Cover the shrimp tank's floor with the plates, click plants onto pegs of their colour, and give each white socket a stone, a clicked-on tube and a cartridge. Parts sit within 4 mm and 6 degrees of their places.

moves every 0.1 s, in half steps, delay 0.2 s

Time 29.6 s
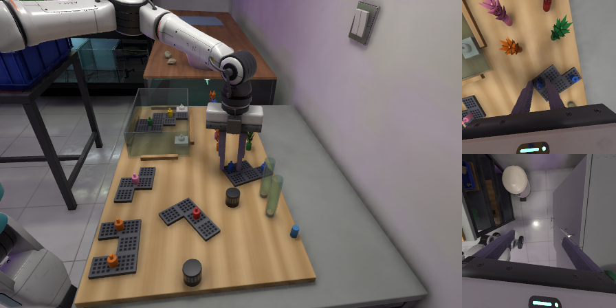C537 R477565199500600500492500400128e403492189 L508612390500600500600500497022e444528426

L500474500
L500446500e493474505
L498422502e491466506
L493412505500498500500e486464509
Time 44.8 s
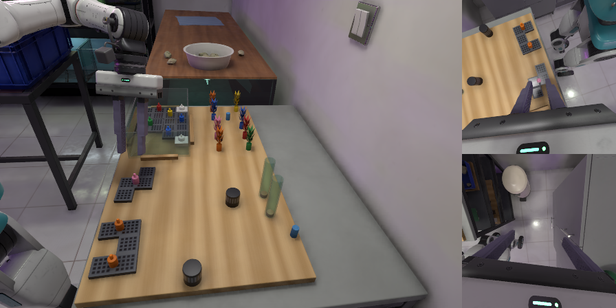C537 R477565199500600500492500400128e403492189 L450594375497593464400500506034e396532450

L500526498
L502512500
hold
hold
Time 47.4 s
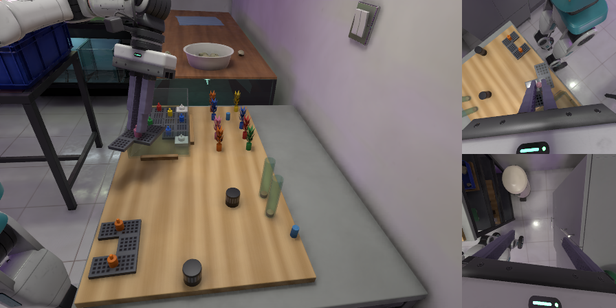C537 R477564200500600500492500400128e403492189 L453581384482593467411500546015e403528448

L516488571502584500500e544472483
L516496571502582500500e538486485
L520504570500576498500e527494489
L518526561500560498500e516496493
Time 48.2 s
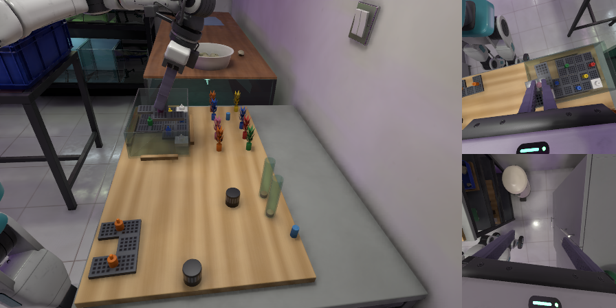C537 R477565199500600500492500400128e403493189 L460582413462592500499500600015e417522444

L500572500
L500554498
L500536498
L500518500
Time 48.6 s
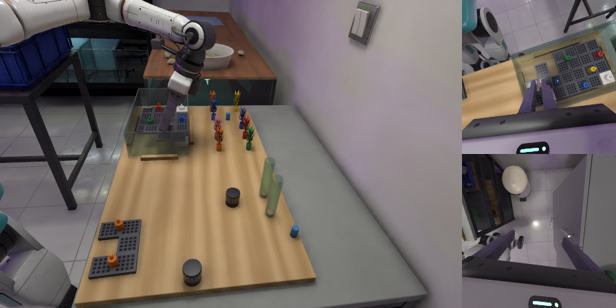C537 R477565199500600500492500400128e403492189 L460599414462592502504500600015e418526444

L500506500
hold
L500500500
hold
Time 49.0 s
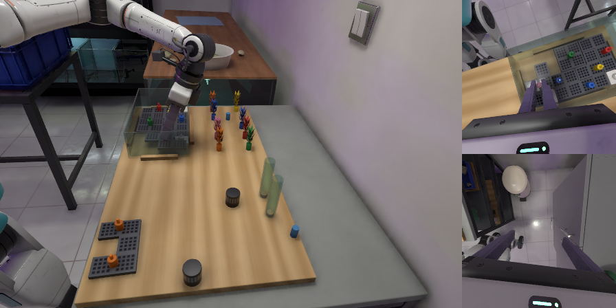C537 R477565199500600500492500400128e403492189 L460605414462593501504500600015e419527443

hold
L505510497500498500500
L509518496500496498500
L507518497
L500514498
hold
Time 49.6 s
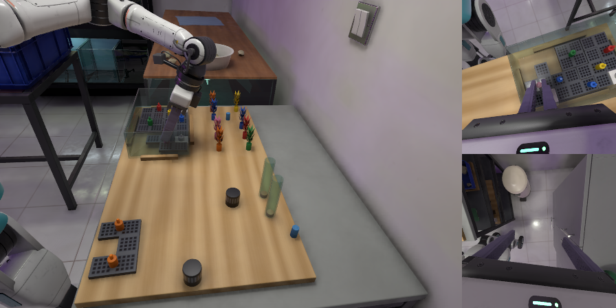C537 R477565199500600500492500400128e403492189 L461607414462593501502500600015e420527443

L500502500
hold
hold
hold
L500500500500500500510
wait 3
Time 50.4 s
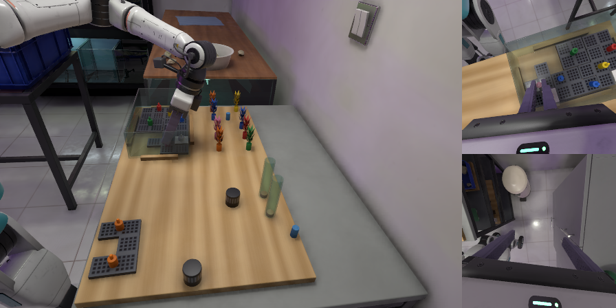C537 R477565199500600500492500400128e403492189 L462608413463593501502500600015e420528443

hold
hold
L500488500
L500466500
L500442500
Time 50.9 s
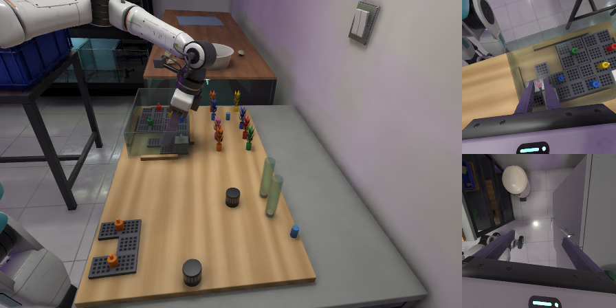C537 R477565199500600500492500400128e403492189 L462608413463593501502500600025e420528443

L500422498
L500420488500502500510
L498434471500508500500e509478494
L495456446501518496500e518478490
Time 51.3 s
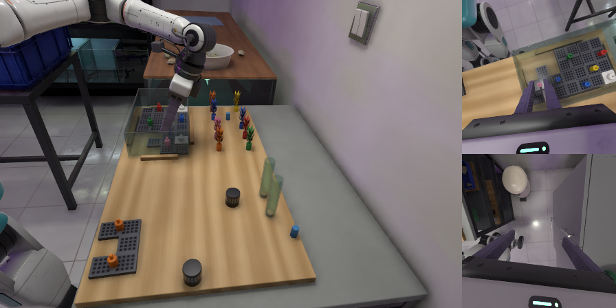C537 R477564200500600500492500400128e403492189 L462597413463593501502500600025e418526444

L494480421499528494500e528478483
L493498403498538491500e539482477
L493508392496546489500e552482468
L493516386495550487500
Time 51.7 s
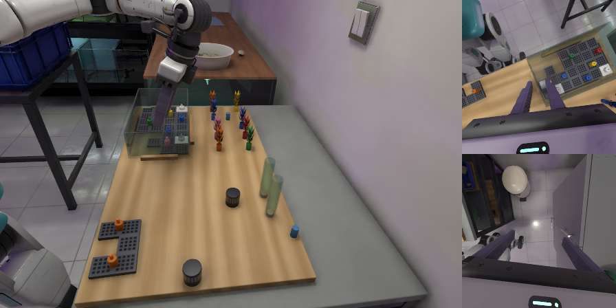C537 R477565200500600500492500400128e403492189 L461586402467594506515499599035e422521441

L493518384491554486500
L494518382488556487500
L496516383488558489500
L494516380486558489500e563490431
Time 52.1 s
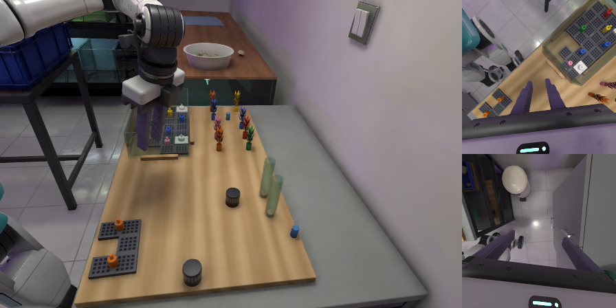C537 R477564199500600500492500400128e403492189 L459589378480597513550499586035e435518433

L494516380486556491500e560494427
L492516380485554493500e555496421
L492516380485550493500
L492516388485544495500
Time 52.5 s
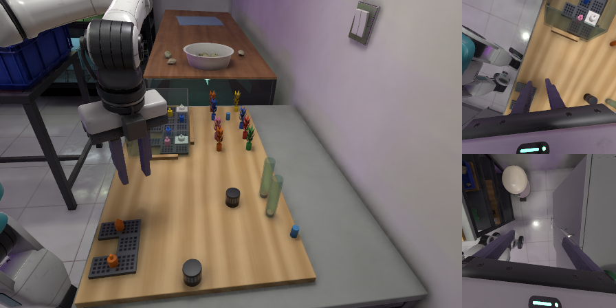C537 R477564199500600500492500400128e403492189 L458592352493599511582499557035e449515418

L493514403486534497500
L495520423490524498500
L498532442494518499500
L497536463496510499500
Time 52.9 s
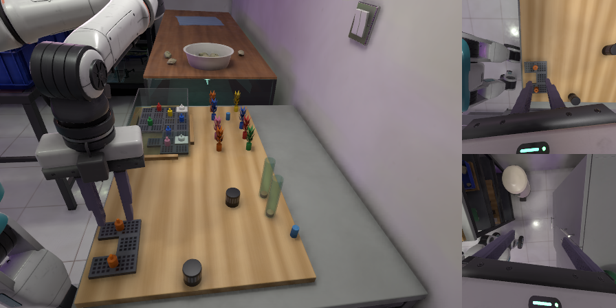C537 R477565199500600500492500400128e403493189 L456596328499600503596500527035e459517400

L497530483496504499500
L499520496
L500510500
hold
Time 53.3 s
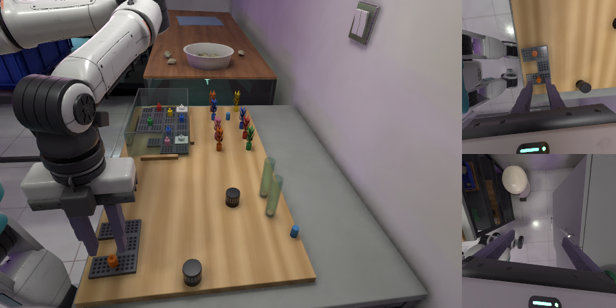C537 R477565199500600500492500400128e403493189 L456602319500600500598500518035e462521393

hold
hold
hold
L500520500
L502540498
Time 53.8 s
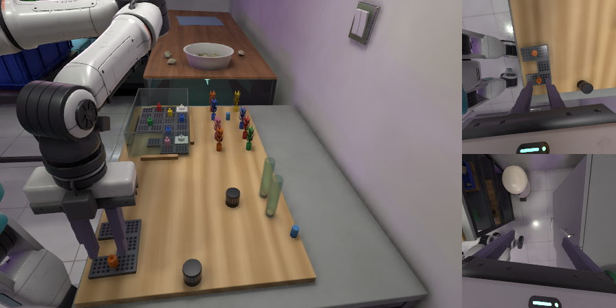C537 R477564199500600500492500400128e403493189 L456604319500600500598500518035e462522393

L500540498
L500528500500500500466
L500516500
L500508500e500498498
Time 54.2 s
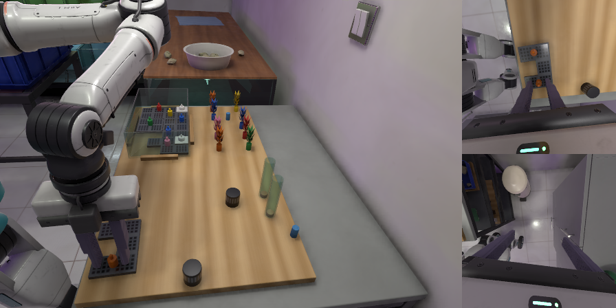C537 R477565199500600500492500400128e403493189 L456611319500600500598500518035e463525392

hold
hold
hold
hold
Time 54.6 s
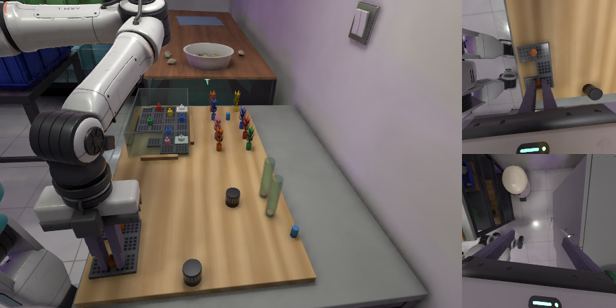C537 R477564199500600500492500400128e403493189 L456612319500600500598500518015e463526392

hold
L502476502
L500448508500496500500
L497434532502482500500
L494434558502466500500
L492446586500444502500
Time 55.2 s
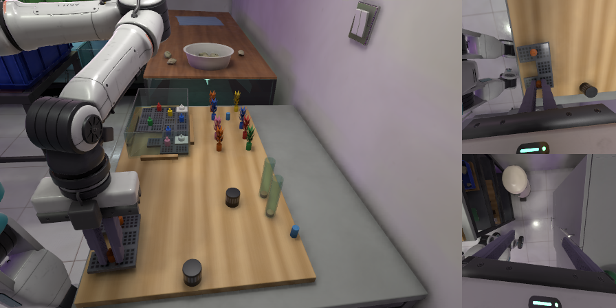C537 R477565199500600500492500400128e403493189 L456607320500600499598500519014e462523393

L490460606500426502500e441476608
L490472608502418500500
L491476602502416500500
L492476596502414502500
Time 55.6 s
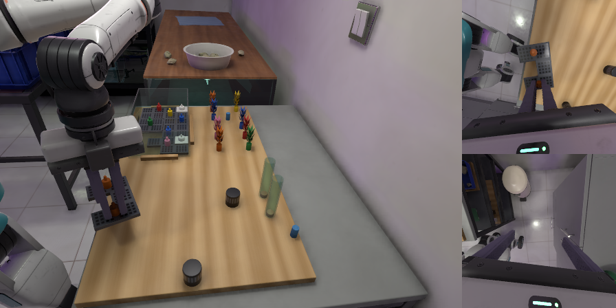C537 R477565200500600500492500400128e403493189 L454595337500600499583500556014e453516413

L493478594502414502500
L494480591504414501500
L492480588504414501500
L492480588502414500500
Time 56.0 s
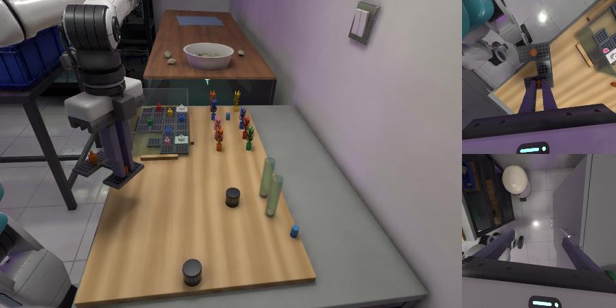C537 R477565200500600500492500400128e403493189 L452589359500600499532501595014e435517433

L494478589502416500500
L494478587502416500500
L494478589502414500500
L493478593502414500500
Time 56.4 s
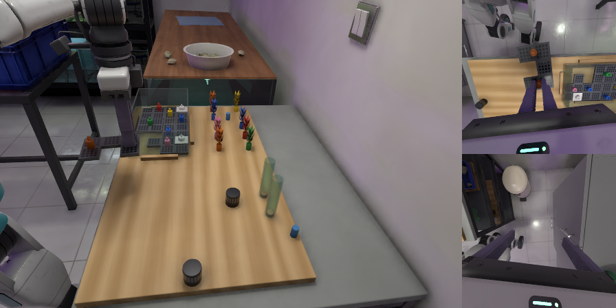C537 R477564200500600500492500400128e403493189 L450585378500600499467501595014e415523445

L493478594502416500500
L494476599502416502500
L495476605502416502500e443532500
L493484605502422500500e449534498
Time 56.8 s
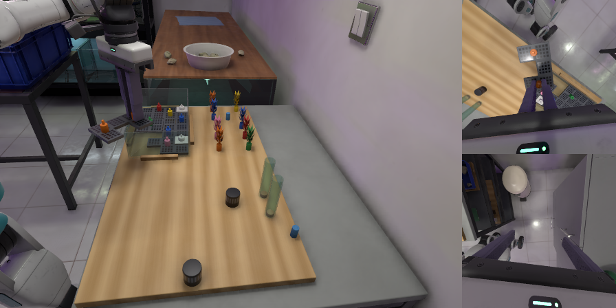C537 R477565199500600500492500400128e403493189 L449580396501600499421501562014e396531450

L492498598502434500500e454526497
L495524576504452501500e456510497
L497552553504470501500e462498496
L501576527502486500500
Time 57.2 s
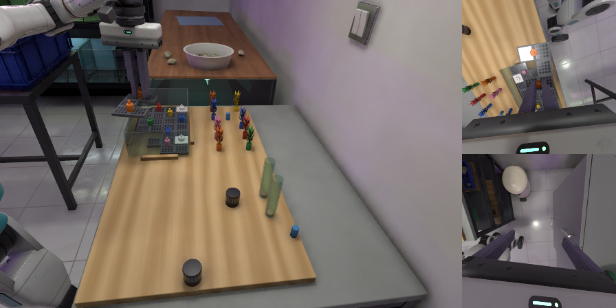C537 R477564200500600500492500400128e403492189 L446577420500600499400500500014e383538449

L502590511
L502586502
L500574500
L500554498
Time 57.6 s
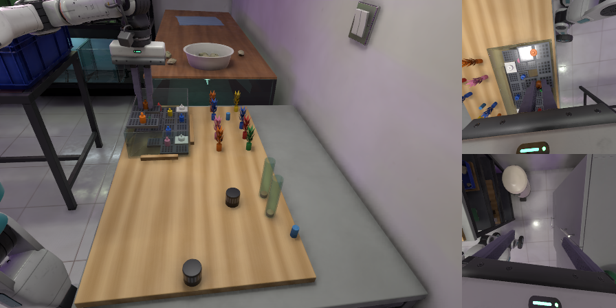C537 R477565199500600500492500400128e403493189 L446592427499600500401499485014e376538449

L500536500
L500518500
L500506500
hold
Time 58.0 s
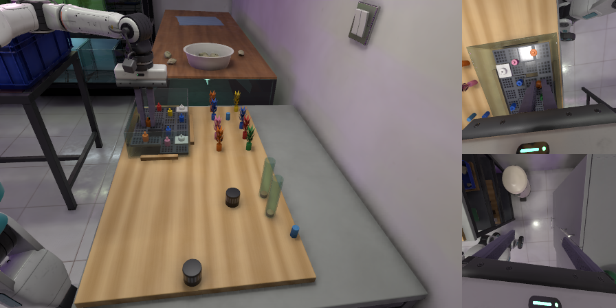C537 R477564199500600500492500400128e403493189 L446605427499600500401499486014e374537448

hold
hold
L499510496
L495522493
L497526495e496508499
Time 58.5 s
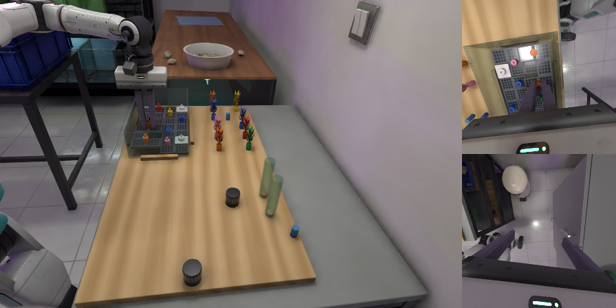C537 R477565199500600500492500400128e403493189 L446606427500600500401500486014e374537448

L498522498e498506500
L500512500
L500506500
hold
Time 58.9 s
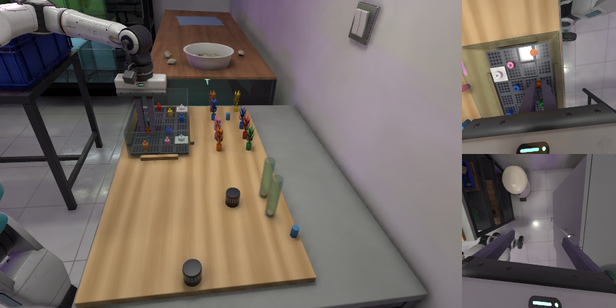C537 R477564200500600500492500400128e403492189 L445611426500600500401500486014e374537448

L500500500
hold
hold
L500500500500502500511
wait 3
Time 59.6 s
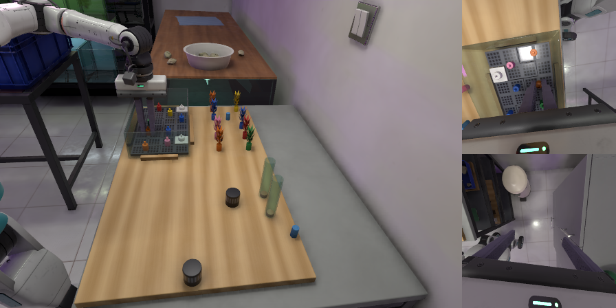C537 R477565199500600500492500400128e403492189 L445611426500600500401500487014e374537448

L500486500
L500462500
L506442501
L516428499
